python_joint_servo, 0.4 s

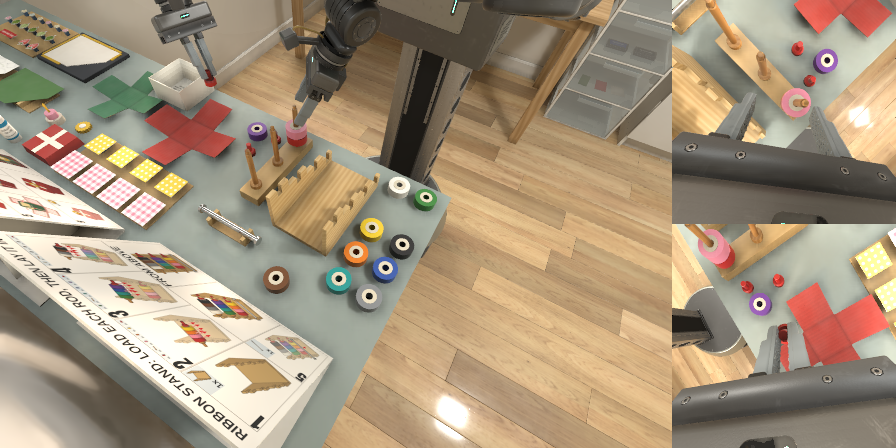R joints 122 58 -123 111 -52 23 -106, 505 -309 982, 12 44 -89, 97 -26 0, 11. L joints 110 2 -102 113 -58 -9 -30, 462 -80 972, 29 -36 -89, -79 -62 0, 66. Torso joints 682. Camera 903 304 1437, -45 -29 -84, -58 81 3
right.servo_j([2.128, 1.008, -2.152, 1.946, -0.906, 0.402, -1.856])
right.gripper.move(0.011)
left.servo_j([1.924, 0.033, -1.778, 1.973, -1.016, -0.165, -0.521])
left.gripper.move(0.066)
torso.move(0.682)

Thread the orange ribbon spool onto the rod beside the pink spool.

right.servo_j([2.129, 1.009, -2.152, 1.947, -0.906, 0.401, -1.856])
right.gripper.move(0.000)
left.servo_j([1.940, 0.318, -1.809, 2.032, -1.002, -0.105, -0.695])
